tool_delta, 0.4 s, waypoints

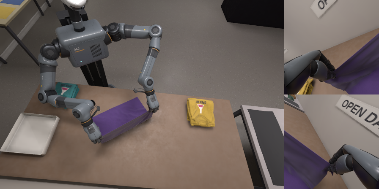R -200 882 175, 8 99 -14, 52 -16 -84, 0, tips 17 44 124, 24 53 126, 6 50 126, -13 48 121. L 129 885 372, 6 99 -13, -46 14 88, 0, tips 16 -39 125, 24 -51 125, 6 -50 126, -13 -48 121. Base. Camera 1085, 6 87 49, 100 -7 0

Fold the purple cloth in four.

R499463504505500500500t504530485i498481491m500489494r499500500 L499546503496499500500t506468485i498520491m500510494r500500500 B500500500
